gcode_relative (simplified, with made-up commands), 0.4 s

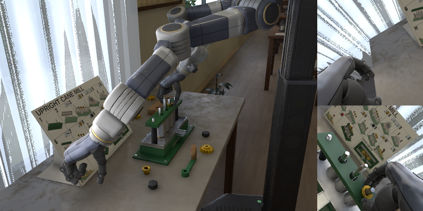R 387 48 166, 2 0 -100, 99 17 1, 26, tips 15 26 124, 24 68 125, 7 67 125, -10 43 56, -22 42 51. L 519 636 193, 0 0 -100, -100 0 0, 45, tips 15 -17 125, 24 -76 126, 6 -76 125, -10 -41 66, -21 -39 59. Base. Camera 241 1200 622, 15 -91 -37, -99 -15 -3

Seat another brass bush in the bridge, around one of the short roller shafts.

T1 G91 G1 X0.9 Y-0.8 Z3.9 A0.0 B0.0 C0.0 S43.1
T1 M100 (thumb) 0.0 -9.9 0.7
T1 M100 (index) 0.0 7.4 0.1
T1 M100 (middle) 0.2 7.7 0.1
T1 M100 (ring) 0.2 -2.8 7.8
T1 M100 (little) 0.6 -2.0 5.0
T2 G91 G1 X-1.4 Y-4.4 Z-2.5 A0.0 B0.0 C0.0 S44.7
